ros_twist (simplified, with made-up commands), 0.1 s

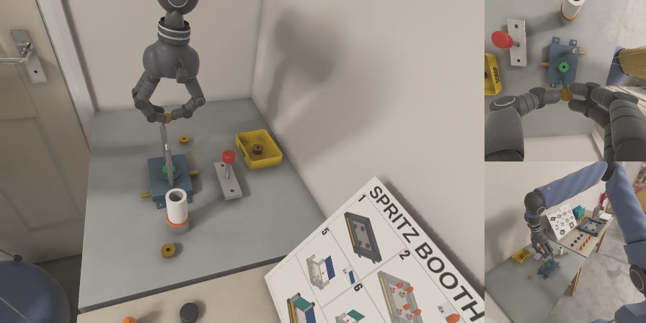R 566 -503 178, -12 9 -99, -79 59 15, 11, tips 0 -18 158, 15 14 160, -15 16 160. Base. Camera 167 -924 578, 65 35 -68, 54 -84 8

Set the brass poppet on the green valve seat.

twist: {linear: {x: -0.057, y: -0.027, z: -0.187}, angular: {x: 0.00, y: 0.00, z: 0.00}}
gripper: {position: 0.000}
thumb: {thumb_x: 0.000, thumb_y: -0.010, thumb_z: 0.000}
index: {index_x: 0.000, index_y: 0.000, index_z: 0.000}
middle: {middle_x: 0.000, middle_y: 0.000, middle_z: 0.000}
cmd_vel: {linear: {x: 0.000, y: 0.000}, angular: {z: 0.00}}
